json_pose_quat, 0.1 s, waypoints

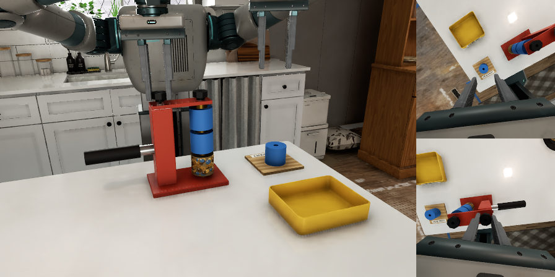R 570 -61 228, 0 1 -100, -18 -98 -1, 33. L 540 223 277, 1 0 -100, -29 -96 0, 52. Base. Camera 1287 -101 388, -92 19 -35, 21 98 -2
{"right": {"position": [0.570, -0.061, 0.228], "rotation": [0.003, -0.996, 0.089, 0.000], "gripper": 0.033}, "left": {"position": [0.540, 0.223, 0.277], "rotation": [0.000, 0.989, -0.145, 0.003], "gripper": 0.052}, "base": [0.000, 0.000, 0.000]}

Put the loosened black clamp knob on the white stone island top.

{"right": {"position": [0.569, -0.061, 0.231], "rotation": [0.000, -0.997, -0.074, -0.002], "gripper": 0.023}, "left": {"position": [0.540, 0.224, 0.277]}}
